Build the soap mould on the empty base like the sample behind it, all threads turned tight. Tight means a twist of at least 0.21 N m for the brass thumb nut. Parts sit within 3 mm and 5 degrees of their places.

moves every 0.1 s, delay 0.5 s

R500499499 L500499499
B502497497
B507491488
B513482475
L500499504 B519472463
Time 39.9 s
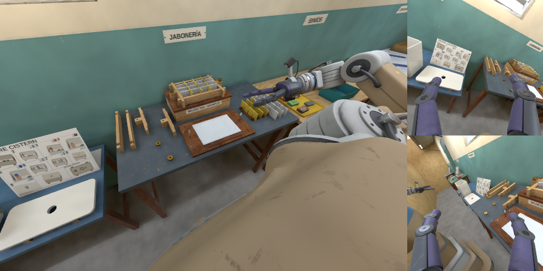C549 R539569348404529494507539592126t500426646i500574647e617555295 L374579221470529591581458540126t500575646i500426647e427593134 E456549

B525464453
B529456443
R500500503 B532452437
B535447432
B536445429
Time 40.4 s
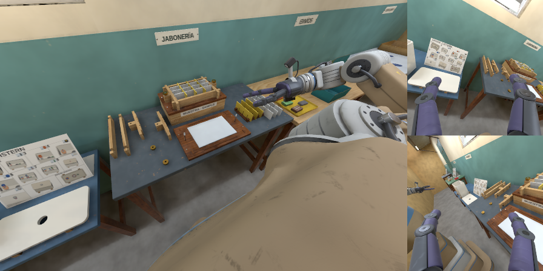C548 R539569348405529494507539592126t500426646i500574647e618555296 L374579222470529591581457540126t500575646i500426647e427593135 E456549

B536445429
B535447431
B533449435
B530454442
B526462450
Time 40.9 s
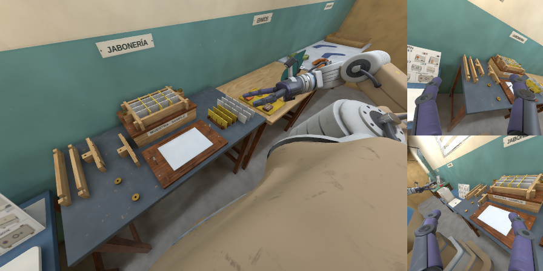C549 R539569348405529494507539592126t500426646i500574647e618555295 L374579222470529591581457540126t500575646i500426647e427593134 E456549

B521470460
B515478472
B507489485
hold
hold
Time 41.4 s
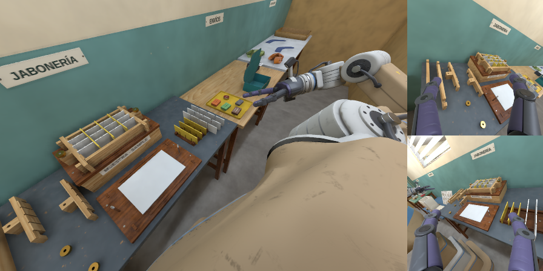C549 R539570348404529494506540592126t500426646i500574647e617555293 L374579221470529591581458540126t500575646i500426647e426593133 E456549

hold
hold
hold
hold
hold
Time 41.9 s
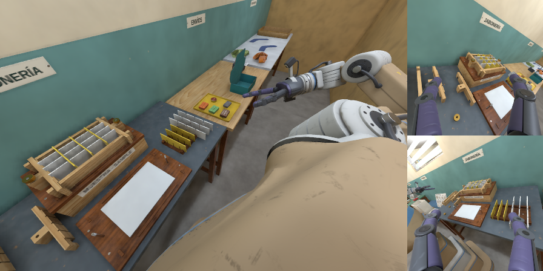C549 R539569348404529494506539592126t500426646i500574647e617555295 L374579221470529591581457540126t500575646i500426647e427593134 E456549

hold
E507501
E529504
E561509
E595513
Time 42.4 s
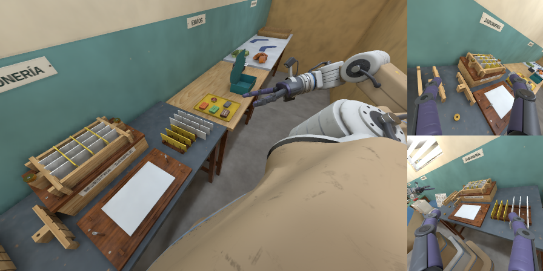C549 R539569348404529494506539592126t500426646i500574647e617555295 L374579221470529591581458540126t500575646i500426647e426593134 E456549

E622517
E638519
E640520
E629519
E605515
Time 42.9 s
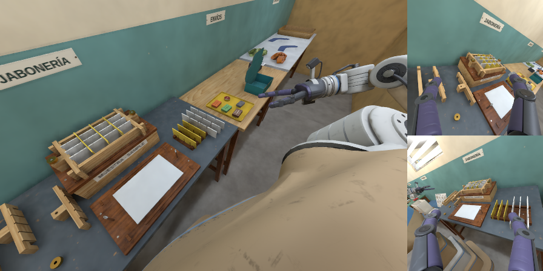C550 R562569337405529514525539588126t500426646i500574647e628555269 L375578248490529595588458523126t500575646i500426647e408592151 E467550

E569510
hold
hold
hold
hold
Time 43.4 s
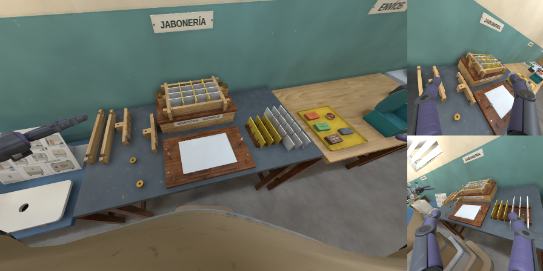C556 R616567272437529572576539551126t500426646i500574647e622553177 L414576324553529579582458461126t500575646i500426647e378590229 E508556

hold
hold
R500499500502499497500t500501500i500499500 Lt500499500i500501500
R500499500512493482500t500512500i500488500 Lt500488500i500512500
R499499500524487466500 Lt500488500i500512500
R499499500530484457500t500510499i500490499 Lt500490500i500511500
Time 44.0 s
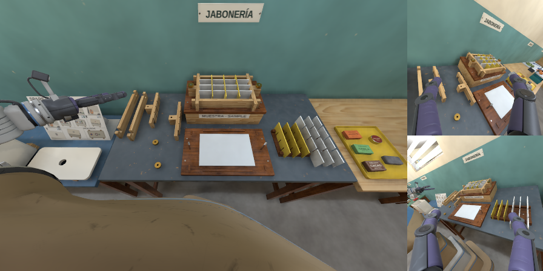C557 R620566257446529579582539541126t500426646i500574647e614552162 L427576334563529572576458451126t500575646i500426647e379590244 E515557

R499499500530485457500t500507499i500490499 Lt500493500i500511500
R499499500530484457500t500506500i500489500 Lt500494500i500511500
R500499499529484457500t500505500i500488500 Lt500495500i500511500
R500499500530484456500t500506500i500488500 Lt500494500i500511500
R499499500530484456500t500507500i500488500 Lt500493500i500511500
R499499500530484457500t500508500i500488500e498492499 Lt500492500i500511500
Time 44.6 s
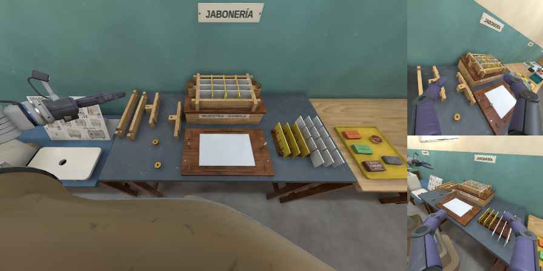C557 R620566257446529579577479560104t500439646i500560647e613548161 L427576334563529572576458451105t500561646i500440647e379590244 E515557

R500498500530484457500t500508500i500488500 Lt500492500i500512500
R500499500530485457500t500508500i500488500 Lt500492500i500512500
R500499499530485456500t500508500i500488500 Lt500492500i500512500
R499499499530484457500t500510500i500488500 Lt500492500i500512500
R499499500528484458500t500512500i500488500 Lt500489500i500506500
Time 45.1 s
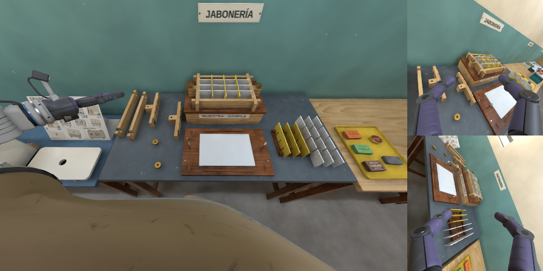C557 R620567257446529579510409540076t500449646i500542647e613542159 L427576334563529572576458451077t500551647i500457647e378590244 E515557

R498504503516489472500t500512500i500495500 Lt500488500i500505500
R496510506503495486500t500512500i500495500 Lt500487500
R495517510496498490500t500512500i500496500 Lt500496499i500508498
R493523513492498489500t500502500i500495499 Lt500490496i500519493
R491529516490496487500t500510496i500482493e516492516 Lt500497500i500499500
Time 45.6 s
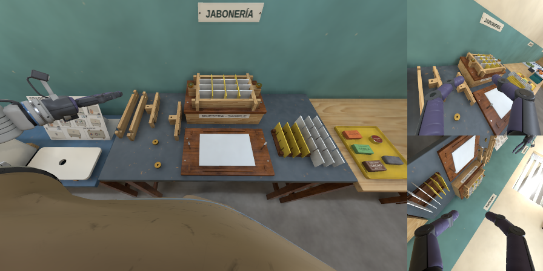C557 R620566257446529579434428481044t500464646i500524647e612536159 L427576334563529572576458451046t500537647i500475647e378590244 E515557

R491532518490496485500t500503499i500496499e518496520
R491533519489496484500t500511497i500488495
R490533518489496484500t500500502i500509503 Li500496501
R489534518489496483500t500501500i500500501
R490533518490496483500t500497502i500509504
